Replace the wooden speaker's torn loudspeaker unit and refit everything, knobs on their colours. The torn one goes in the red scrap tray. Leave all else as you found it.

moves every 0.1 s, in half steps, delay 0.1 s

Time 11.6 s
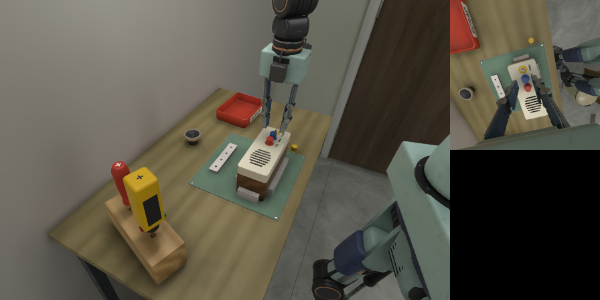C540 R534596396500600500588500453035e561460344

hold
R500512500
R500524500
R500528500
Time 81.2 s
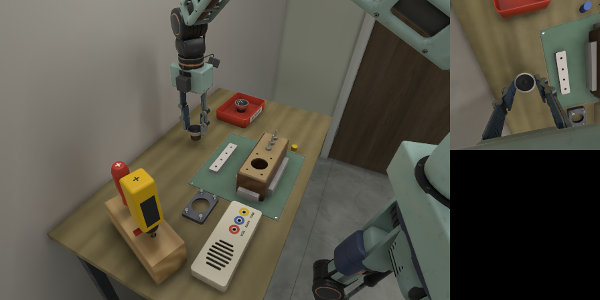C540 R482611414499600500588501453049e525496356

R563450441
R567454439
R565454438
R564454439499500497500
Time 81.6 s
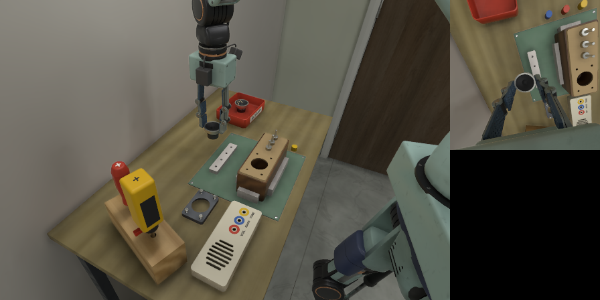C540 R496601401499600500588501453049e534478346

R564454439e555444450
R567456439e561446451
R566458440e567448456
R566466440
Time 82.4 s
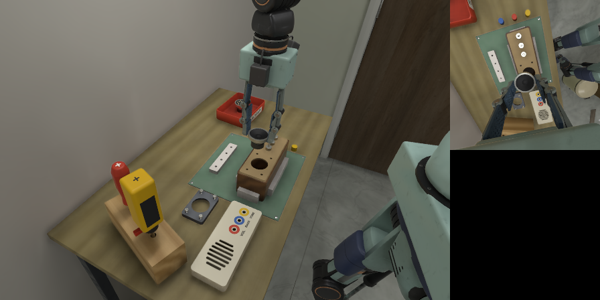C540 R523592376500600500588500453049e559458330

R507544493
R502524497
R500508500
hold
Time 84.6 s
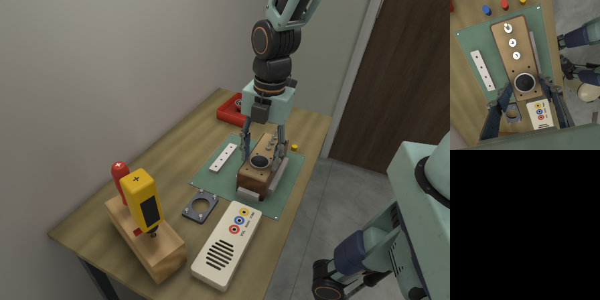C540 R524608375500600500588500453065e549463335

R472462484
R448474470
R424496459
R412514452
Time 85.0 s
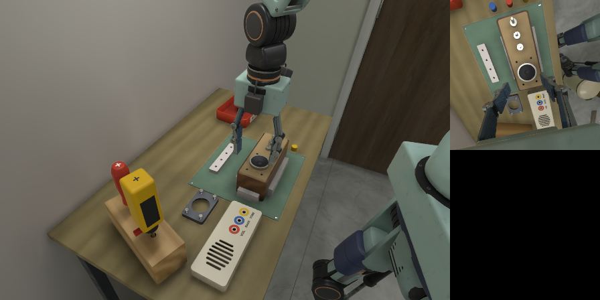C540 R518601372500600500589500454077e551462330

R408528447
R413538450e442540471
R420552454
R433562463
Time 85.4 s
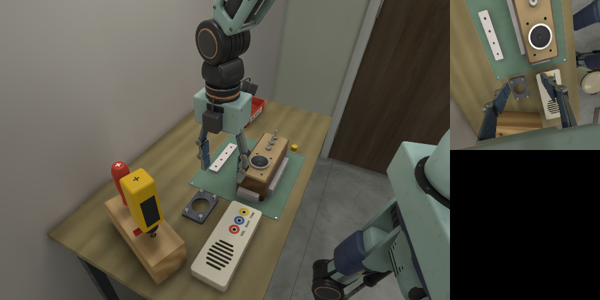C540 R498606361501600500589499453077e540469323

R456562476
R479550488
R495526497
hold
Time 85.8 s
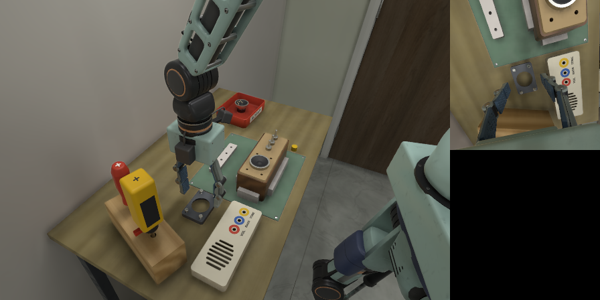C540 R488619355501600500589499454077e529479322

R502500501
hold
R500502500
R500512500500502500500
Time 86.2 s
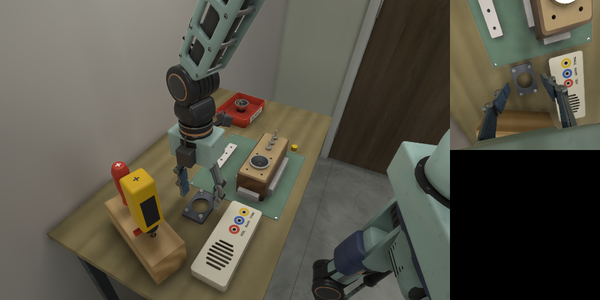C540 R488620355500600500589500454077e529479323

R500524500
R500528500
R500524500
R500514500
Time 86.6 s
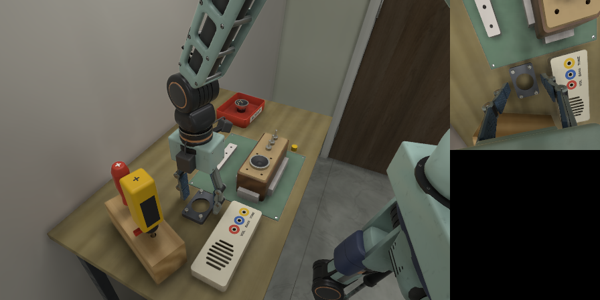C540 R488624355500600500588500453077e526482324

hold
hold
R500500500500500500468
hold
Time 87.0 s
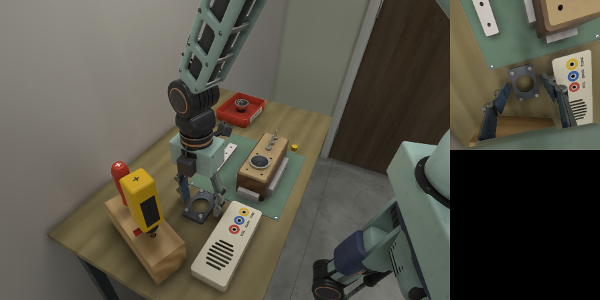C540 R488626355500600500588500453077e526483324

hold
hold
hold
hold
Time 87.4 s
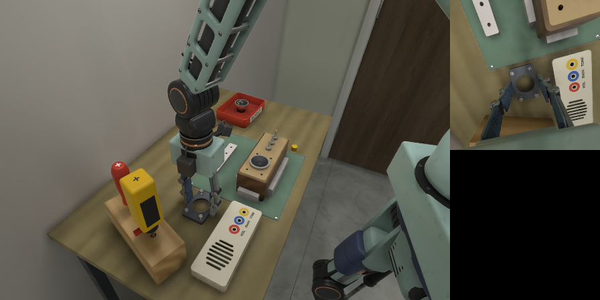C540 R488626355500600500588500453057e526483324

hold
hold
R500480500
R502456501e523472484
R512430508e538456482
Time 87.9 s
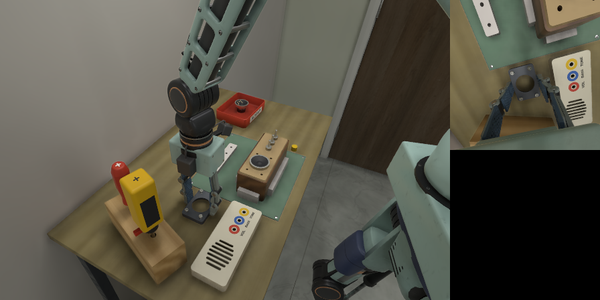C540 R488624355500600500588500453057e526482324

R528412516e555444489
R544410527500500500500e566438498
R561420535e569444505
R572434540
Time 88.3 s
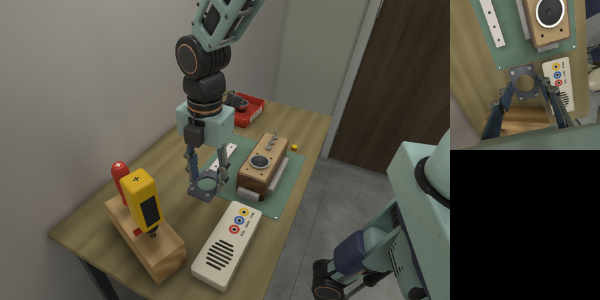C540 R495605359499600500588501453057e542467322

R580444546
R585456549
R585472549
R577504544
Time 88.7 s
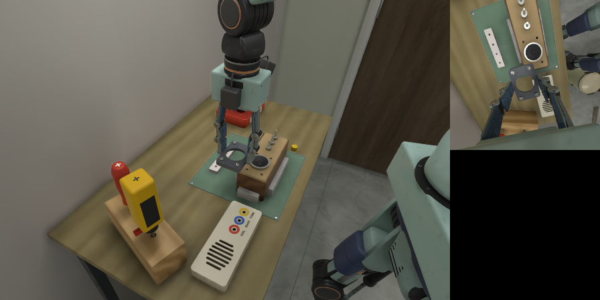C540 R513594369499600500588501453057e556459327

R561534535
R534548520
R513546506
R504530501
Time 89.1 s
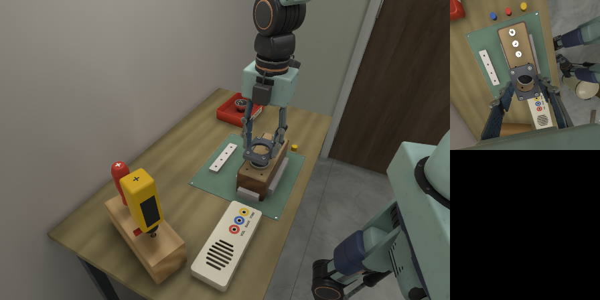C540 R524599375500600500588500453057e555460331

hold
hold
hold
hold
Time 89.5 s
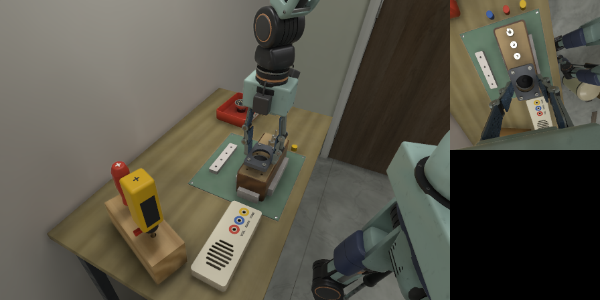C540 R524603375500600500588500453057e552462333

R497506501500498500500
R497514501
R497516501e483508503
R500512500e487508501
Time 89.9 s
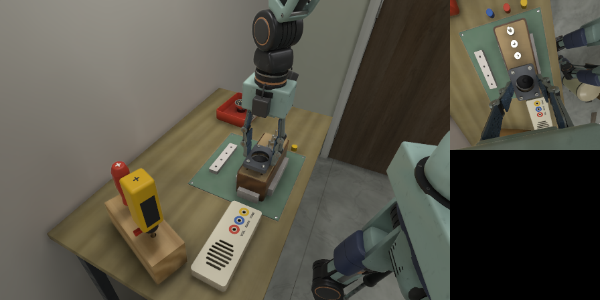C540 R524605375500600500589500453057e550463334

R500506500
hold
hold
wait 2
R503504499
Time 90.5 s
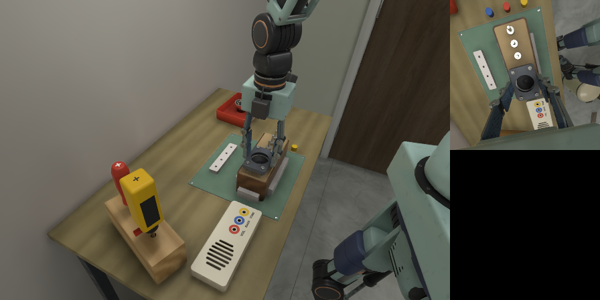C540 R524606375500600500589500454057e549463334

hold
hold
hold
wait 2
R504504501
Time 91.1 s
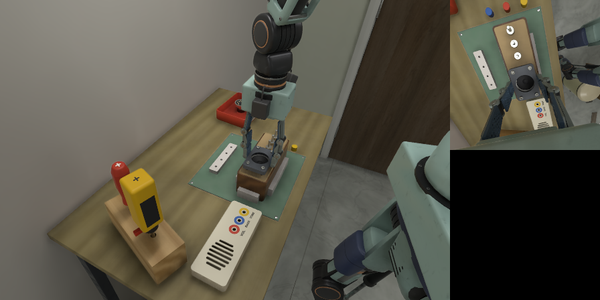C540 R524606375500600500589500453057e550463334

hold
hold
hold
R500500500
R498502499
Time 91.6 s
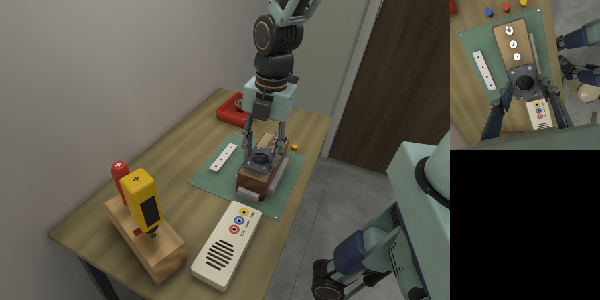C540 R524606375500600500589500453057e550463334

R498506499
R498510499
R499508502
hold
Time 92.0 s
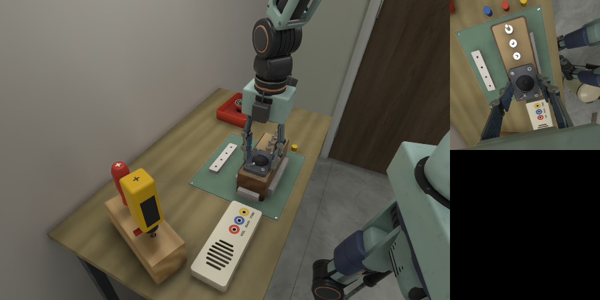C540 R524608375500600500589500454057e549464335

R500502500
hold
R500502500500500500517
hold
hold
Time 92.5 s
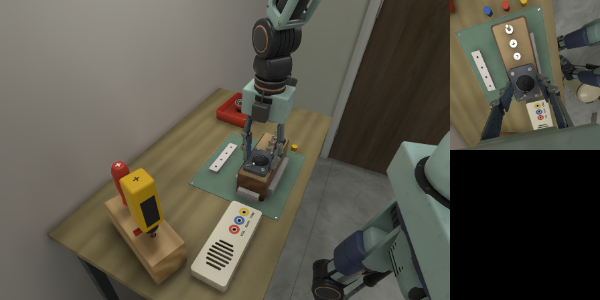C540 R524608375500600500589500454060e548464335

hold
hold
hold
R500482500
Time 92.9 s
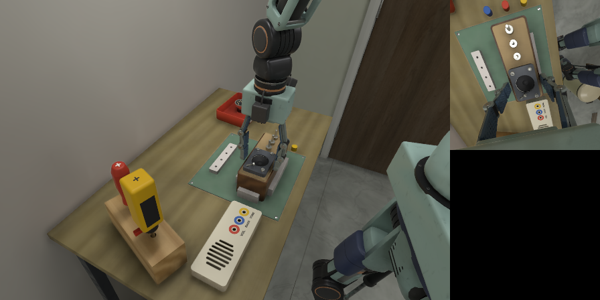C540 R524608375500600500589500454074e548464335

R500464500500502500500
R499454497500512500500
R495452497500522500492
R490448493500530500500
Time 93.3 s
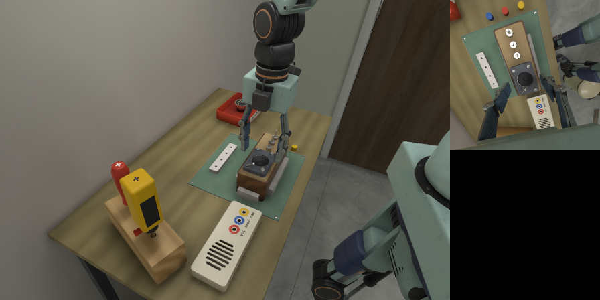C540 R524600375500600500586500448074e553461332

R486446488500534500500
R482448481500534500500
R475452476501534498500
R469454475501536498500e515492469
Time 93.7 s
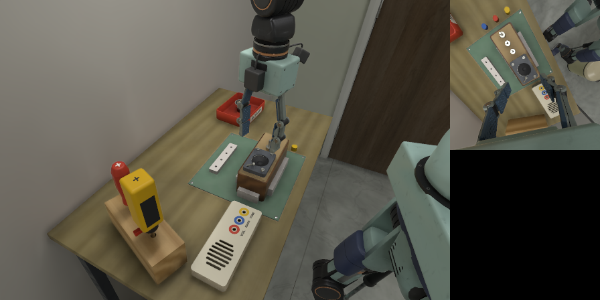C540 R520588372499600500570501429073e560457325

R468460472500536500500e512494472
R466464468500536500500
R463466466500536500500
R461470465500536500500
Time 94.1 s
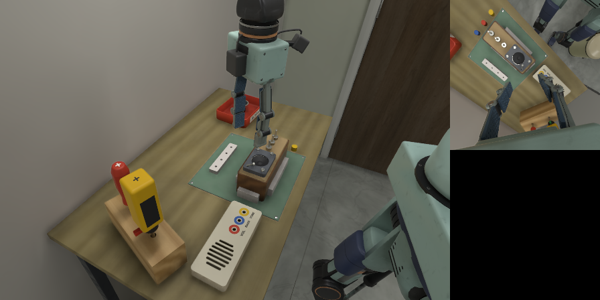C540 R513580365500600501548501412066e564455319

R459474464500536500500
R459476464500534500500
R458478462499534502500
R459480461499536502500
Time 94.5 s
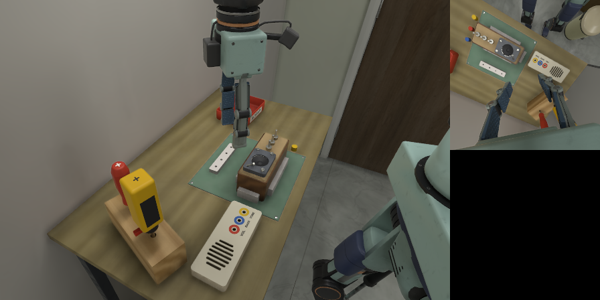C540 R503573356500600501520501402066e564455314

R459482461500536500500
R457484460500536500500
R455486459500536500500
R456486461499534502500
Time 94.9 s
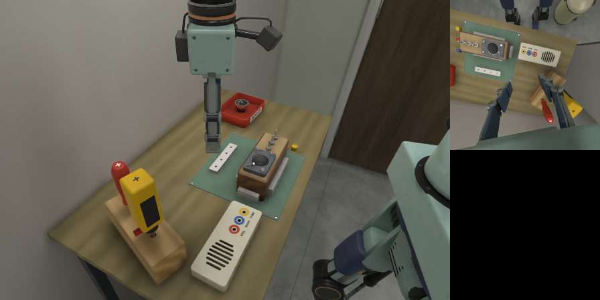C540 R495570348500600501496501400066e561457310

R458486462499534502500e479516470
R457486460499536502500
R455488459500536500500
R456488461500534500500
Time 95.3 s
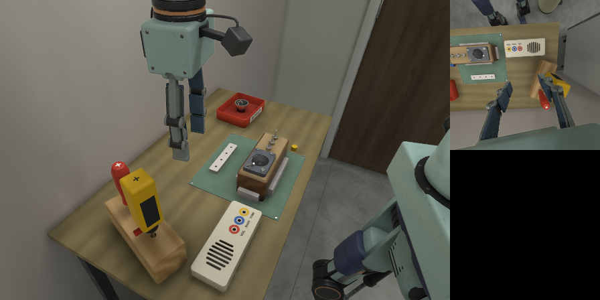C540 R484566338500600500466500406066e556461301

R456490461500534500500
R457492460500534500500
R455494459499536502500
R457500460499536502500
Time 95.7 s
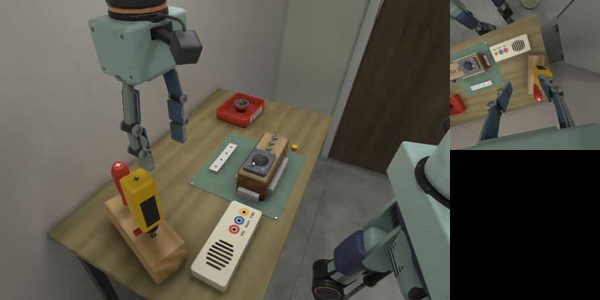C540 R476564331500600500446501416066e552465297

R459508464500534500500
R472514474500526500500
R484518485499518502500
R494512494
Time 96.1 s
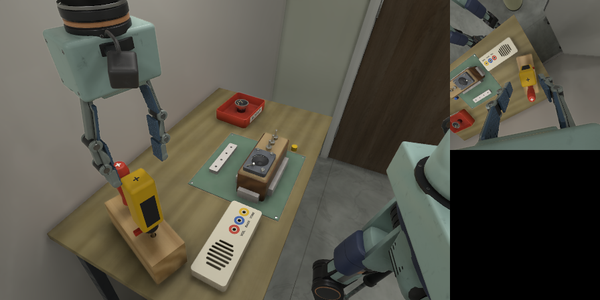C540 R468566324501600500428501431066e546470292

hold
hold
hold
R497516498501500498500
R495538497e480522487
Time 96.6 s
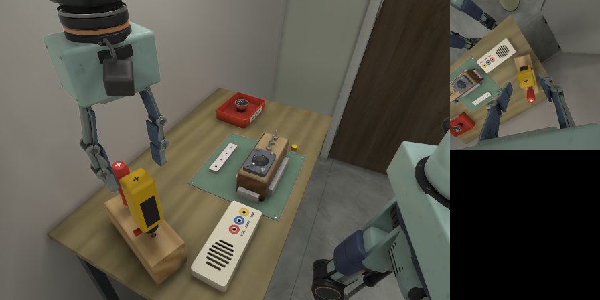C540 R468567323500600500427500432066e545471291

R497566498501500498500
R502584501
R503592502
R502588501
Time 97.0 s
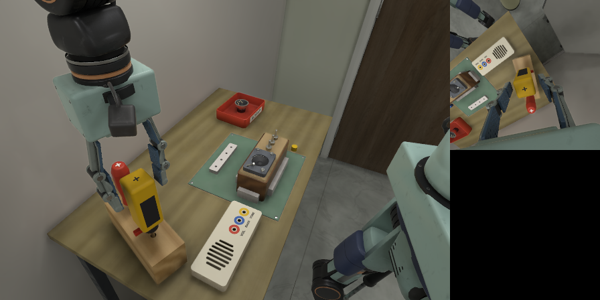C540 R468580323501600501427501432066e540476289

R502568501
R500546500
R501522498
hold
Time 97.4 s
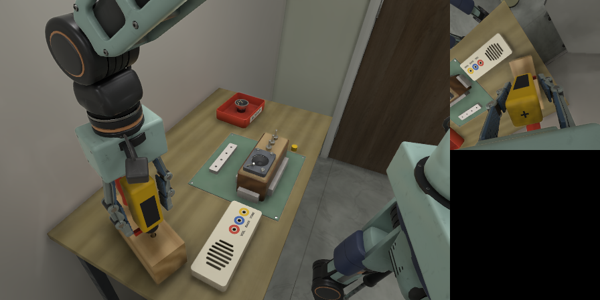C540 R468596323501600501427501432066e535482288

hold
R500498500500500500462
hold
hold
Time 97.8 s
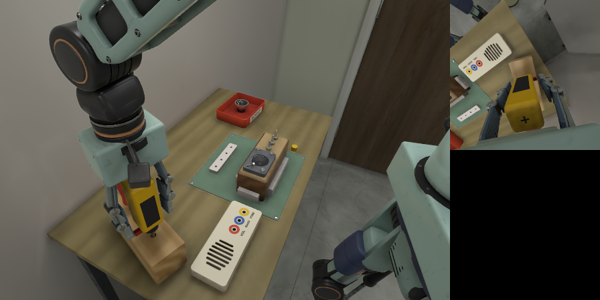C540 R468596323501600501426501432066e534482288

hold
hold
hold
hold
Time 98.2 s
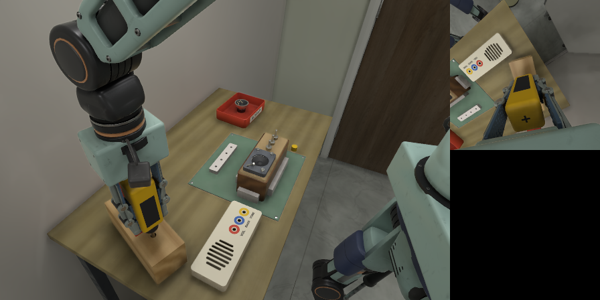C540 R468596323501600501426501432042e534482288

hold
R500480500e506494494
R498454499e517484497
R498426499e528472502
